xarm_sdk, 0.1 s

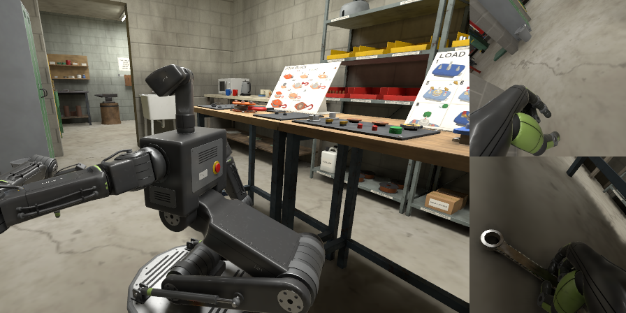R -2 -465 -1, 0 0 -100, 21 -98 0, 5, tips 18 33 106, 18 63 107, 6 44 63, -10 42 56, -22 42 51. L 417 240 563, 0 -1 -100, -89 45 0, 15, tips 15 -26 125, 15 -67 125, 7 -44 74, -10 -41 66, -21 -39 60. Base. Camera -512 712 996, 42 -87 -26, -90 -44 1
right.set_servo_cartesian([-2.0, -464.5, -0.8, 179.9, 0.2, 12.3])
right.set_gripper_position(47)
right.move_thumb(17.8, 33.3, 105.6)
right.move_index(17.8, 62.8, 107.0)
right.move_middle(6.1, 44.5, 62.7)
right.move_ring(-10.2, 41.6, 56.3)
right.move_little(-21.8, 41.6, 51.2)
left.set_servo_cartesian([417.1, 239.5, 563.2, -179.7, -0.3, -116.7])
left.set_gripper_position(131)
left.move_thumb(15.0, -25.8, 124.7)
left.move_index(15.3, -67.3, 125.1)
left.move_middle(6.7, -44.0, 73.8)
left.move_ring(-9.6, -40.7, 66.3)
left.move_little(-21.0, -39.1, 59.6)
base.move(0.0, 0.0, 0.0)

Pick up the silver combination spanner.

right.set_servo_cartesian([-2.0, -465.0, 8.3, 179.9, 0.3, 12.3])
right.set_gripper_position(0)
right.move_thumb(18.6, 40.6, 102.2)
right.move_index(19.8, 53.9, 104.0)
right.move_middle(6.1, 44.6, 62.4)
right.move_ring(-10.1, 43.5, 55.4)
right.move_little(-21.3, 41.3, 51.5)
left.set_servo_cartesian([417.1, 239.7, 563.2, -179.7, -0.3, -116.7])
left.move_thumb(15.7, -25.8, 124.7)
left.move_index(15.3, -67.5, 125.1)
left.move_middle(6.6, -44.0, 73.7)
left.move_ring(-9.7, -40.8, 66.3)
left.move_little(-21.0, -39.3, 60.1)
